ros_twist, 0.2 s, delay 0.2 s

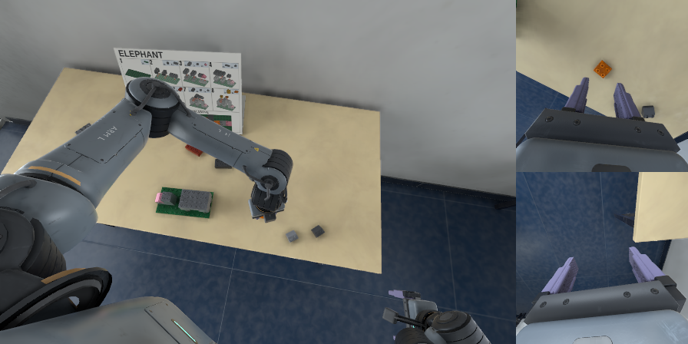R 329 -330 137, 0 0 -100, 84 54 0, 94. L 350 113 81, 0 0 -100, 78 -62 0, 47. Base. Camera 205 34 862, 29 22 -93, 60 -80 0

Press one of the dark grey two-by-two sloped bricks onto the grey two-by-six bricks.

right_twist: {linear: {x: 0.000, y: 0.000, z: 0.000}, angular: {x: 0.00, y: 0.00, z: 0.00}}
right_gripper: {position: 0.094}
left_twist: {linear: {x: 0.089, y: -0.229, z: -0.027}, angular: {x: -0.01, y: 0.00, z: 0.36}}
left_gripper: {position: 0.047}
cmd_vel: {linear: {x: 0.000, y: 0.000}, angular: {z: 0.00}}
